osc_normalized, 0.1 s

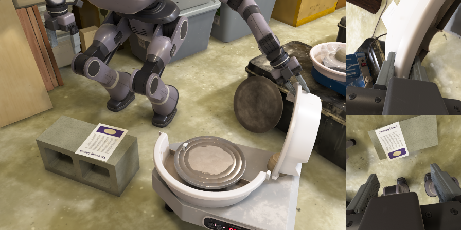R 468 46 647, 0 0 -100, 0 -100 0, 94. L 153 830 510, 5 70 -71, 33 -69 -65, 30. Camera 1287 916 1216, -70 -37 -61, -47 88 0

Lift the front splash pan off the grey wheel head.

[0.000, 0.000, 0.000, 0.000, 0.000, 0.000, -1.00, -0.051, -0.016, 0.000, 0.000, 0.000, 0.000, 0.99]
